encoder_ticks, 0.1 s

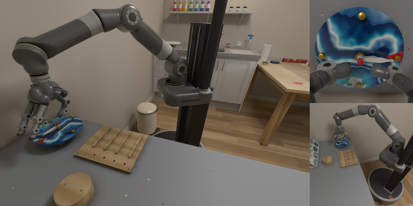R joints -14 44 12 69 -31 79 -56, 697 247 103, 3 2 -100, 51 86 3, 29, tips 0 -27 158, 30 117 163, 0 25 160, -30 117 163. Torso joints 650. Base. Camera 387 836 486, -20 -84 -50, -98 22 1
1887,2547,2182,2828,1700,2942,1413,29,0,-27,158,30,117,163,0,25,160,-30,117,163,650,0,0,2048

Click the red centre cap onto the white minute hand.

1875,2512,2180,2808,1683,3015,1391,40,0,-33,158,30,123,159,0,30,160,-30,124,158,650,0,0,2048
